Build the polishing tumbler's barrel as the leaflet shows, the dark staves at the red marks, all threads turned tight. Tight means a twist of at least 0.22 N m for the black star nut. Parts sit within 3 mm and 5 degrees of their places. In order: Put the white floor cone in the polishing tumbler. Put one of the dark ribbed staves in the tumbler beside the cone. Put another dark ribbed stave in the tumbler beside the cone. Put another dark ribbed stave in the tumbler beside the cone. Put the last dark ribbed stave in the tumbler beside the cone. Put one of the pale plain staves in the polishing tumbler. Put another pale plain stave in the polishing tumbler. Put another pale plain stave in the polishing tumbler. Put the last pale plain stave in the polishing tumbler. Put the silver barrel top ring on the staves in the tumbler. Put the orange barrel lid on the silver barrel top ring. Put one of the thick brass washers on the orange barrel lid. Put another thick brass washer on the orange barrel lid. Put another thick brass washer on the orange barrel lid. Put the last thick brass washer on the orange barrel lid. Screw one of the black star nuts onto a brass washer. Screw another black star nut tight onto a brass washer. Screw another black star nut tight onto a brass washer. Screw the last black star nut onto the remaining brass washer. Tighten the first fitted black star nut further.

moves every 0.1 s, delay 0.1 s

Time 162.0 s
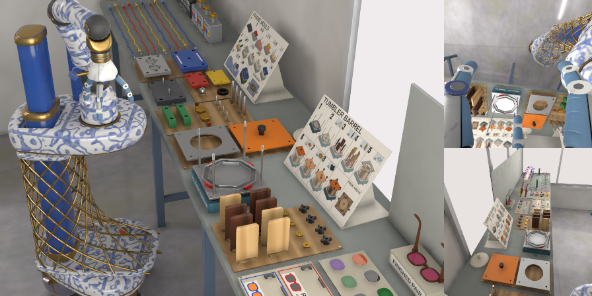C532 R416739703500600500504500600142t500418647i571541647m429541647e372689770

hold
B501497502
B503491507
B505481514
B508472520
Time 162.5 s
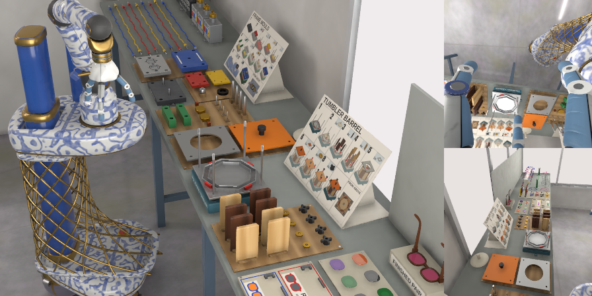C532 R418739701500600500502500600142t500418647i571541647m429541647e372689768

B511464526
B514457532
B516451536
B517447539
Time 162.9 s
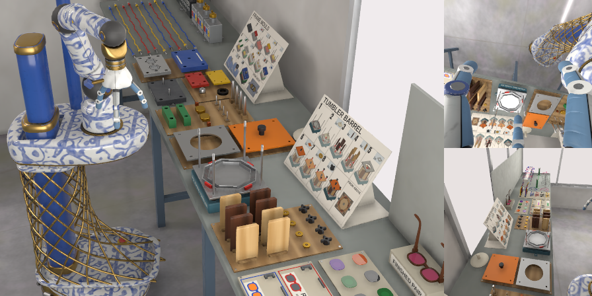C532 R432739688500600500493500600142t500418647i571541647m429541647e379689753

B518445541
B518444541
B518444541
B518446540
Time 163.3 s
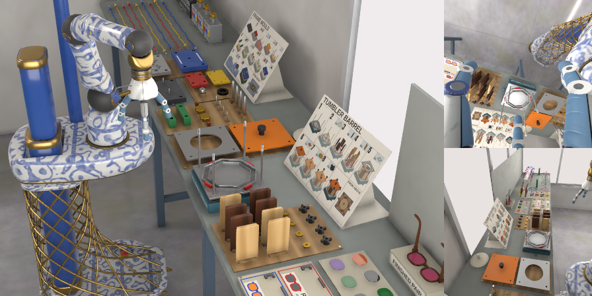C532 R453739672500600500481500598142t500418647i571541647m429541647e393689730

B516450538
B514456533
B512462528
B510469523
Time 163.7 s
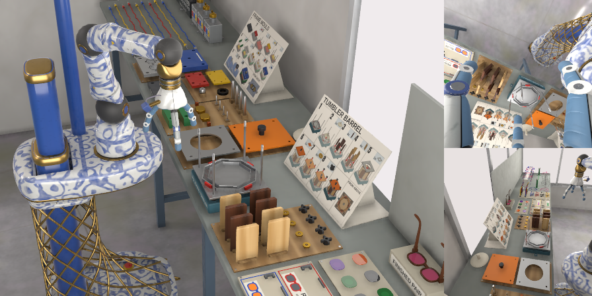C532 R475739660500600500469500595142t500418647i571541647m429541647e411690708

B507477517
B504486510
hold
hold
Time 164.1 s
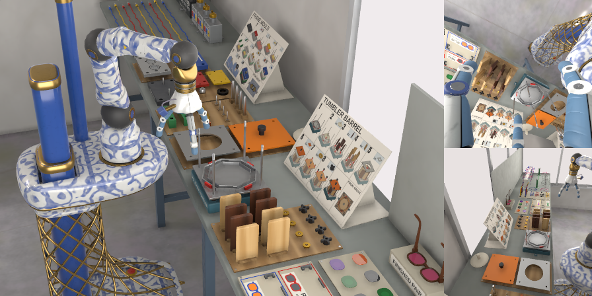C532 R483739656500600500466500594142t500418647i571541647m429541647e416690702

R502501505500503500500t500501500i499500500m501500500 B500500500
R507503509500506499500t500507500i494497500m506497500
R513506517501511498500t500512500i490494500m510494500
R518508526501516498500t500511500i491494500m509494500
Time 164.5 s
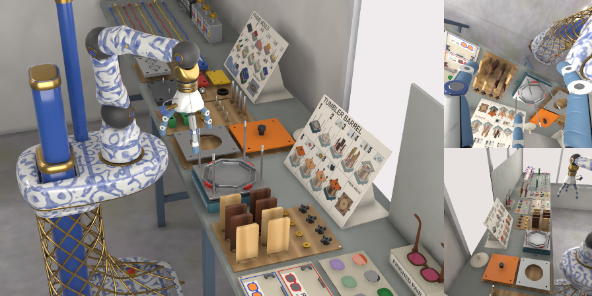C532 R485740659501600500473500596139t500423647i567539647m433539647e417689704

R525511535502522497500t500509499i491495499m509495499
R530514542503527496500t500506500i491495500m509495500
R533515546504530496500t500505500i490495500m510495500
R534515548504532497500t500505500i490494500m510494500
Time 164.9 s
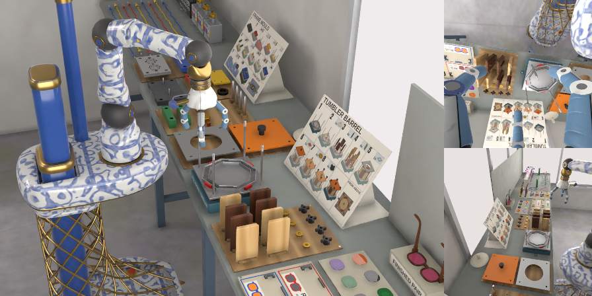C532 R495746676505600502509497600112t500434647i555532647m445532647e420685713

R534516548505532497500t500507500i490494500m510494500
R535516549506531496500t500508500i490494500m510494500
R535516549506531496500t500508500i490494500m510494500
R535516549506531497500t500508500i490494500m510494500
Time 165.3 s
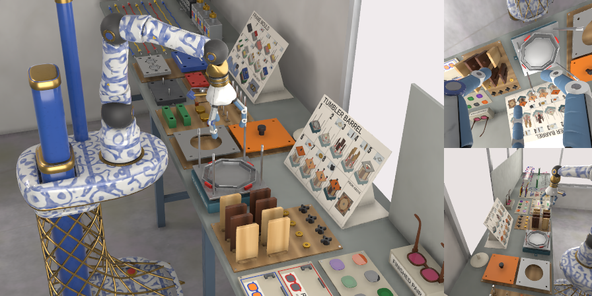C532 R510753698511599505554489584088t500443647i543525647m457525647e425684720

R535516549507532497500t500508500i490494500m510494500
R535516548508531497500t500508500i489494500m511494500e517505492
R535517549508531497500t500511500i489494500m511494500e521506491
R535517548508531498500t500512500i495497500m505497500
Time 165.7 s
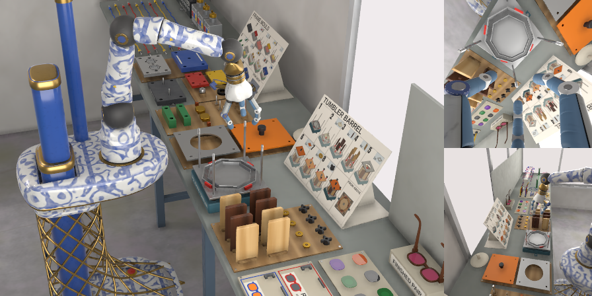C532 R525760720518598508586480547063t500453647i531518647m469518647e432685719

R535516549509530498500t500512500i496497500m504498500
R536516549510530497500t500512500
R535516548510530498500t500505498i491495497m509495497
R535517549510531498500t500502500i499500500m501499500
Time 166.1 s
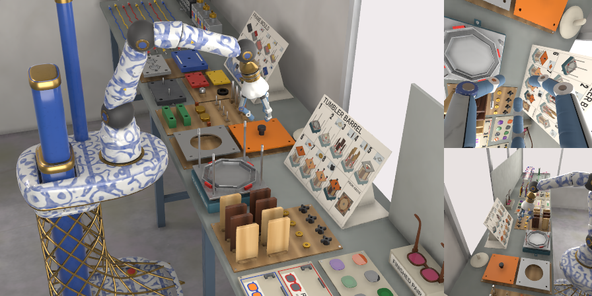C532 R540768742524596511597476500045t500468647i526514647m474515647e445689718

R536517550511531498500t500502499i498499499m502498499
R535516550512530499500t500510498i492495497m508495497
R535516548512530499500t500501501i502501501m498501501
R536517549512530499500t500500501e534520523
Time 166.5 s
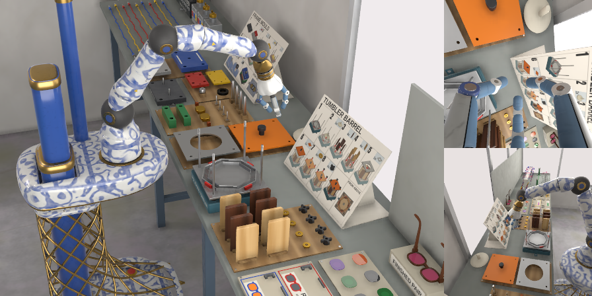C532 R554775765530594514586480453031t500474645i519511645m481511645e460695725

R536518550512530499500m494504502
R535517549513529499500t500499500
R535517549514529499500
R535517548514529499500
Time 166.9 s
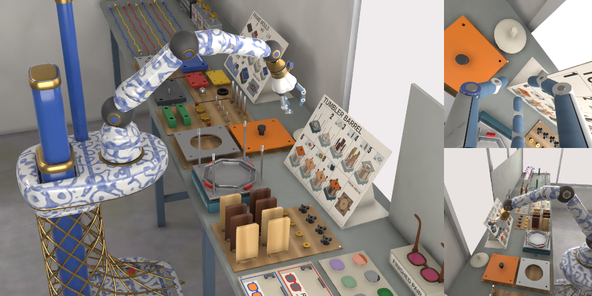C532 R569782787536592517555494417041t500471646i524514647m475514647e475705738

R535518548514528500500
R534520548514527500500
R531528543513525500500
R526537537512521500500
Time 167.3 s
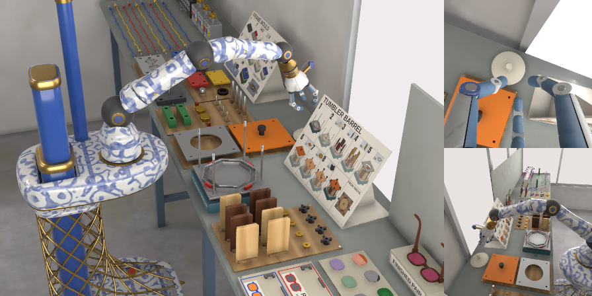C532 R584791809542589520516514402041t500471646i525514647m475515647e486721755

R519542525508515499500
R511541513504508499500
R505530505502503499500
R502519501
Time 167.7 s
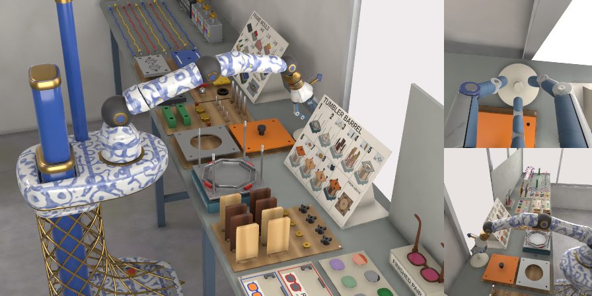C532 R590808818544587520497524403041t500471646i525514647m475515647e492739767

R500509500
R500503500
hold
hold
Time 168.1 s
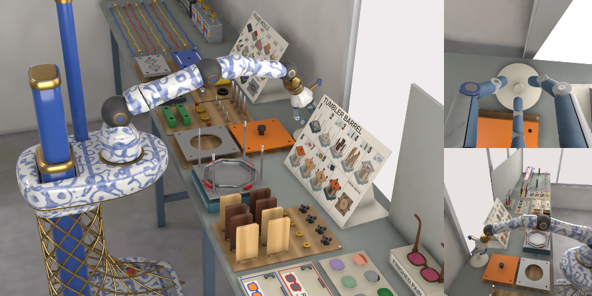C532 R590811818545587521497525403041t500471646i525514647m475515647e492741767

hold
R499505498502500499500
R498511496503500499500
R498516496e503501491
R499520498501500500500
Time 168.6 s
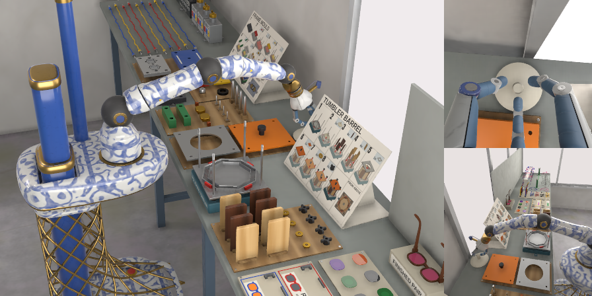C532 R590814818546586523497527404041t500471646i525514647m475515647e492740765

R500519499
R500513499
R500507499
R500502500
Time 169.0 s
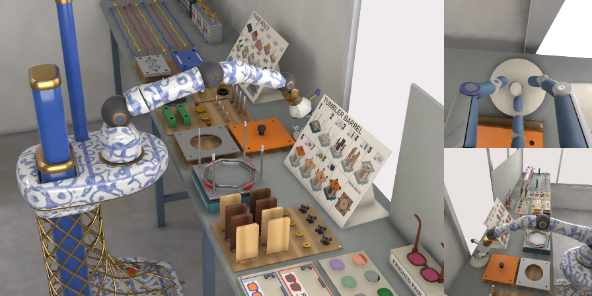C532 R590822817546586523497528404041t500471646i525514647m475515647e494743764

hold
Rt500502500i497498500m502498500
Rt500504500i495497500m504497500
Rt500504500m504497500
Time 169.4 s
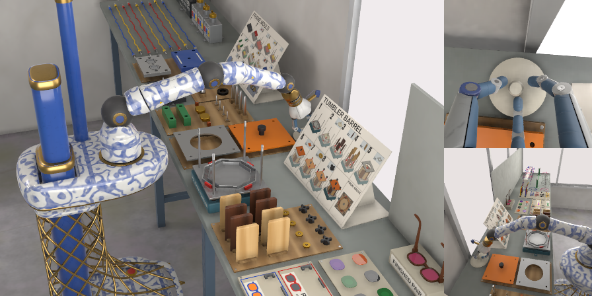C532 R590822817546586523497528404039t500472646i523513647m476514647e494743764

Rt500504500i495497500m505498500
R500500500t500504500i495497500m505498500
Rt500504500i495497500m505498500
Rt500502501i495497500m505497500
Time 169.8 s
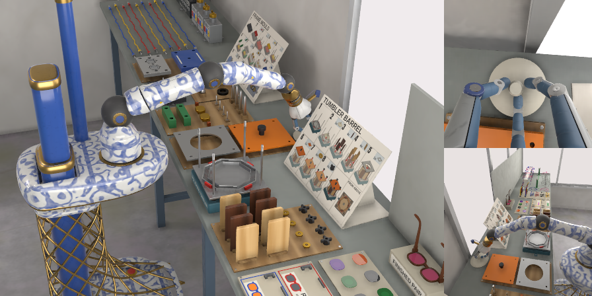C532 R590822817546586523497528404027t500477646i518510647m481511647e494743764

Rt500499500i495497500m505497500
Rt500504498i494497497m505497497
Rt500513494i484491490m514491491
Rt500522490i476487483m523487484
Rt500523488i474485481m526485482
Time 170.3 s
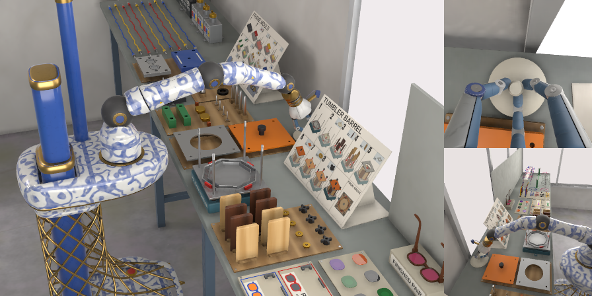C532 R590822817546586523497528404021t500478646i514508646m484509646e494743764

hold
hold
Ri476484482
hold
hold
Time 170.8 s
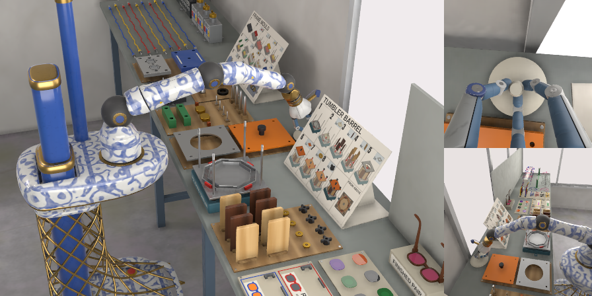C532 R590822817546586523497527404020t500479646i513508646m485509646e494743764

R500494500
R500487500
R499474499
R495464498501501500500t500521490i477482482
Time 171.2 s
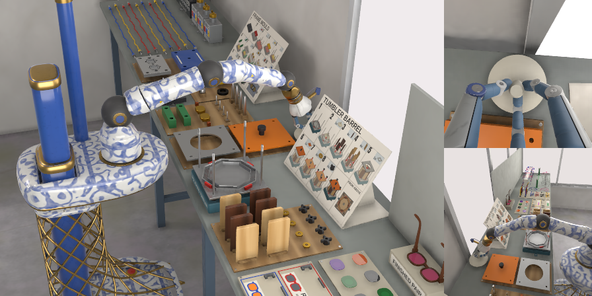C532 R590818817545586523497527404019t500480645i512509646m485508646e493742764

R482462493502503501500
R468465487503505501500
R457469482504506501500
R451471480504507502500
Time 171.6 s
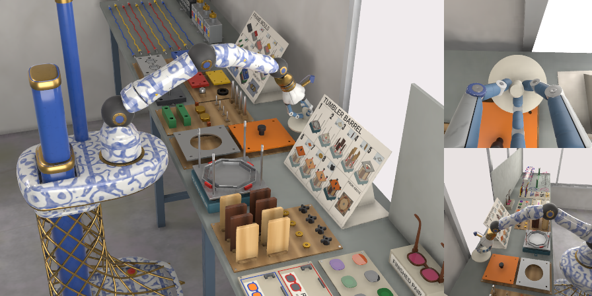C532 R580803813546585524491531405019t500480646i513509646m486508646e487725760

R450472479504508503500t500521489i477481482m525487483
R449472479504508504500
R449473480504508503500e457462482
R449473479504508503500
